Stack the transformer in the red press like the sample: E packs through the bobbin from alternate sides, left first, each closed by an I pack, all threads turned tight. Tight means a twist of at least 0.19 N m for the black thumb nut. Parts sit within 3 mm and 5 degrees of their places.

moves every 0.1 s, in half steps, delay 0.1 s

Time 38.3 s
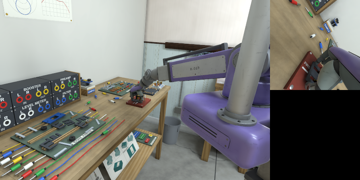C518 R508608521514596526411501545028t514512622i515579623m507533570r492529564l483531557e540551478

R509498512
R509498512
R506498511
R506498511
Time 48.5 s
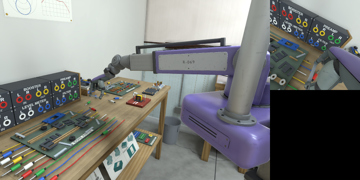C518 R451587479489597477410500544028t515513622i515580623m507533570r492529564l483531557e501535465

R590498582
R589498580
R591498580500498500500
R591498580
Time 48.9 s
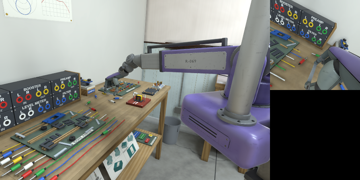C518 R469587495488597477410500544028t515513622i515580623m507533570r492529564l483531557e517535477

R591498582
R589498580
R588498579
R589498580
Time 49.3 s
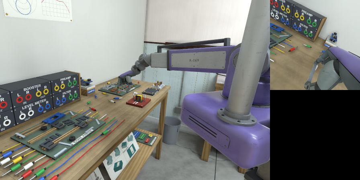C518 R487586510488596476410500543028t515513622i515580623m507533570r492529564l483531557e531535491

R589500580
R589500580
R588504577
R575522566
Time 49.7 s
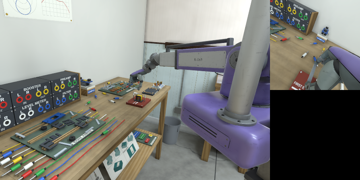C518 R505587526488596476410500543028t515513622i515580623m507533570r492529564l483531557e546535505

R559542551
R534562530
R516568513502500499500
R505564502
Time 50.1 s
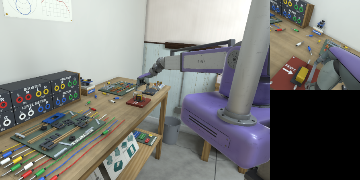C518 R515596535488596476410500543028t515513622i515580623m507533570r492529564l483531557e555542514

R502552499
R502528499
hold
hold
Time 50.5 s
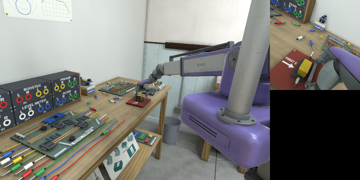C518 R515605535489597477410500543028t515513622i515580623m507533570r492529564l483531557e556551515

hold
hold
hold
R501498497
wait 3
R501500497
R501504496
R500506494498502501500
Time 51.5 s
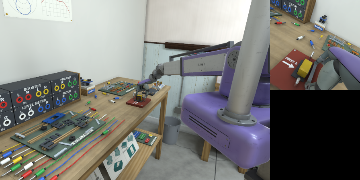C518 R515605535489597477410500543028t515513622i515580623m507533570r492529564l483531557e556551515

R500508494
R500510494
R501510496t501507499i500494500r500500499
Rt500502500i500498500r500500499
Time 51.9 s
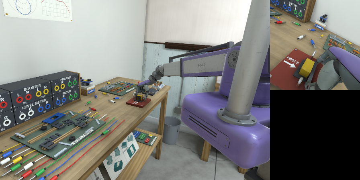C518 R515607534488596476410500544028t515513622i515580623m507533570r492529564l483531557e555553514

Rt500499500i500501500r499500500
Rr499500500
Rt500498500r500500499
Rt500498500i501500500r500500499
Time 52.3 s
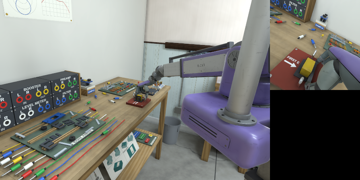C518 R515608534488596476410500544030t515512622i515583623m507533570r492529564l483531557e555553514

Rt500498500
Rt500498500
Ri499500500
Rt499498501i499499500
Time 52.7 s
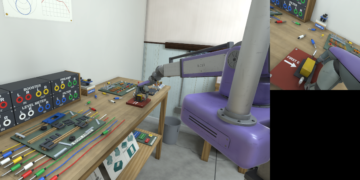C518 R515608534488596476410500544031t515511622i516583623m507533570r492529564l483531557e555553514

hold
hold
R503492501t499498500
R503478503
R504458505i500501500m500500504r500500503l500500502
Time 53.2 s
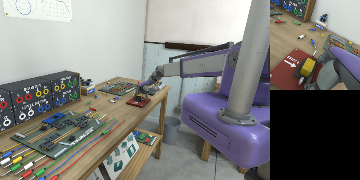C518 R515607534489596476410500544032t515510623i515582623m507533570r492529564l483531557e555553514

R504440505i500502500m500501510l500500505
R493428492i500503500m500502511r499501509l500501510
R473424472502502499500m499503510r499501506l500500505
R448438444504504499500t501500500m499502507l500500506
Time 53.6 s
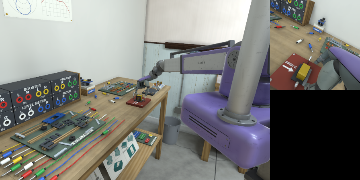C518 R515597534488596476410500544034t514509622i515584623m507534579r492529569l483531562e555544514

R429462428506506498500r500501503l500501506
R419484417506506498500m500501503r500501503
R415494414506506498500r500501503l500501502
R415496414506506498500r500501502l500501502
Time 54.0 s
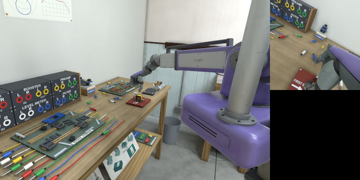C518 R502589522490597480412500547036t515509622i515585623m506536586r492530576l482532568e544537500

R418498415506506498500
R415498414508506497500
R415498414508506497500
R415496414506506498500
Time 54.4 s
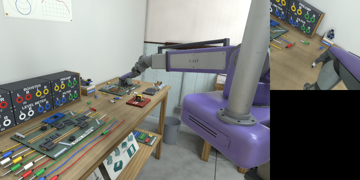C518 R484589506491598484414500551036t515509622i515585623m506536587r492531578l482532570e529536483

R415496414506506498500
R415498414506506498500
R416498416506506498500
R418498415506506498500
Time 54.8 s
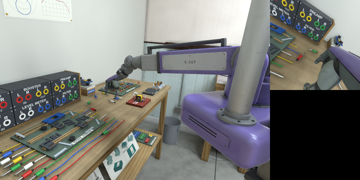C518 R467589489493599489416500554036t515509622i515585623m506536587r492531578l482532570e514535466

R418496415506506498500
R415496414506506498500
R415498414505506496500
R415498414505506496500
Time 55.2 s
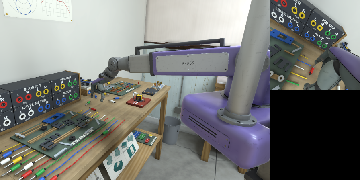C518 R449589473495600493418500558036t515509622i515585623m506536587r492531578l482532570e498535451

R416498416505504496500
R419506417506504498500
R423518424506504498500
R439536437504504499500
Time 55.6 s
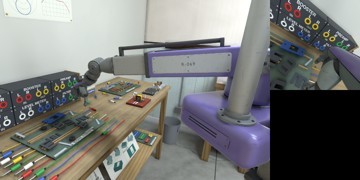C518 R432589457498600497421500561036t515509622i515585623m506536587r492531578l482532570e481535435

R456552456504504499500
R478558476
R491554488
R499536498
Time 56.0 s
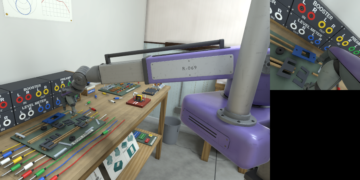C518 R422598447500600500422499563036t515509622i515585623m506536587r492531578l482532570e470543426

hold
R503502501
hold
hold
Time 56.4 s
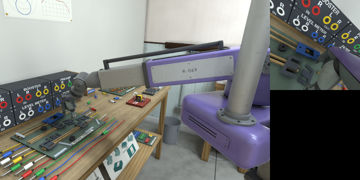C518 R422603447499600500422499563036t515509622i515585623m506536587r492531578l482532570e470547426

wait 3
R503498501
hold
hold
R502500499
R502510499
R504522499
R504526499
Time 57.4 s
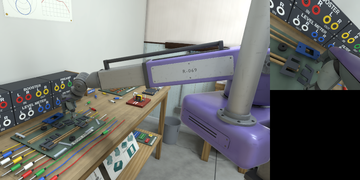C518 R422604447499600500422499563036t515509622i515585623m506536587r492531578l482532570e470548426

R504524499
R503514501
hold
R503498501499502498500
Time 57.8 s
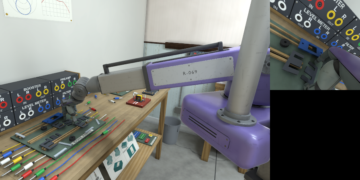C518 R422609447499600500422499563036t515509622i515585623m506536587r492531578l482532570e470552426

Rt499502499i500498500
R502498499500500500500t499505499i500495500
Ri500495500
Rt500503500i500494500
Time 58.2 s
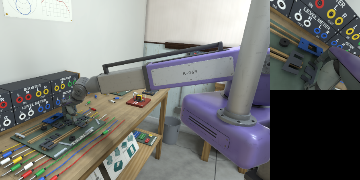C518 R422609447500600500423500563033t515511622i515583623m506536587r492531578l482532570e470552426

Ri500493500
Rt500502500i500499500
Rt500503500
Rt500504500
